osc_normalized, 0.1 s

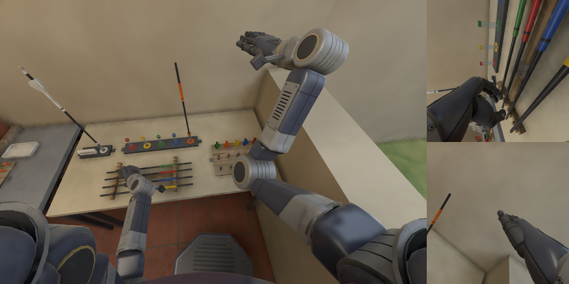R 605 -101 516, 44 16 -88, 83 30 47, 28, tips 55 104 74, 26 141 100, 5 153 102, -18 145 97, -40 123 85. L 389 427 72, -14 73 -67, -98 -18 0, 22, tips 15 -29 124, 24 -65 125, 7 -66 126, -9 -40 66, -22 -39 60. Base. Camera 106 4 789, 59 2 -81, 4 -100 0

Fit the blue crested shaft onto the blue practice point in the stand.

[0.001, 0.003, -0.002, 0.000, 0.000, 0.000, 0.41, 0.000, 0.000, 0.000, 0.000, 0.000, 0.000, 0.000, 0.000, 0.000, 0.000, 0.000, 0.000, 0.000, 0.000, 0.000, -0.002, -0.001, -0.028, 0.003, 0.000, -0.006, 0.55, 0.000, 0.000, 0.000, 0.000, 0.000, 0.000, 0.000, 0.000, 0.000, 0.000, 0.000, 0.000, 0.000, 0.000, 0.000, 0.000, 0.000, 0.000]
